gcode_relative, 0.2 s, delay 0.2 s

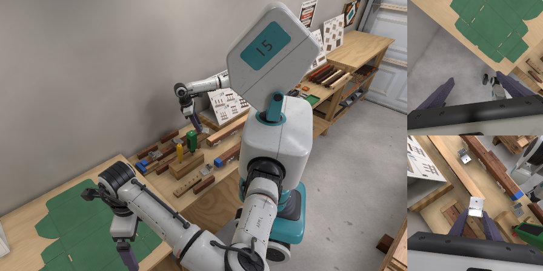R 450 -334 140, -34 -11 -94, -29 96 -1, 43. L 346 455 357, 0 0 -100, 33 -94 0, 128. Base. Camera 63 718 1020, 25 -72 -64, -95 -32 -1

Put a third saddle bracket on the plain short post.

T1 G91 G1 X15.7 Y-18.5 Z-0.9 A-2.0 B3.0 C15.0 S32.5
